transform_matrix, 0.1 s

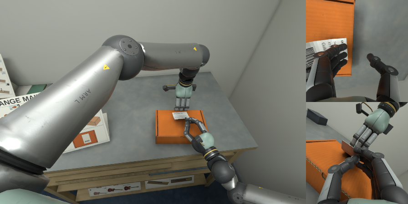R 559 -49 124, 82 58 1, 46 -65 60, 0, tips 0 -5 143, 23 0 145, 0 7 146, -23 2 146. L 671 8 121, 10 5 -99, 97 23 11, 50, tips 0 35 145, 23 -33 147, 0 -33 147, -23 -33 146. Base. Camera 133 16 686, 66 16 -73, 24 -97 0
right matrix: -0.353 0.457 0.817 0.559 0.488 -0.655 0.577 -0.049 0.798 0.602 0.008 0.124; gripper: 0.000; thumb: 0.000 -0.005 0.143; index: 0.023 0.000 0.145; middle: 0.000 0.007 0.146; ring: -0.023 0.002 0.146
left matrix: -0.239 0.966 0.098 0.671 0.971 0.235 0.052 0.008 0.027 0.108 -0.994 0.121; gripper: 0.050; thumb: 0.000 0.035 0.145; index: 0.023 -0.033 0.147; middle: 0.000 -0.033 0.147; ring: -0.023 -0.033 0.146
base: 0.000 0.000 0.000

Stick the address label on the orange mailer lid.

right matrix: -0.353 0.457 0.817 0.559 0.488 -0.655 0.577 -0.049 0.798 0.602 0.009 0.125; thumb: 0.000 0.015 0.131; index: 0.023 0.000 0.146; middle: 0.000 -0.019 0.130; ring: -0.023 -0.003 0.143
left matrix: -0.240 0.966 0.097 0.670 0.971 0.236 0.048 0.006 0.024 0.105 -0.994 0.120; index: 0.023 -0.032 0.147
base: 0.000 0.000 -0.001
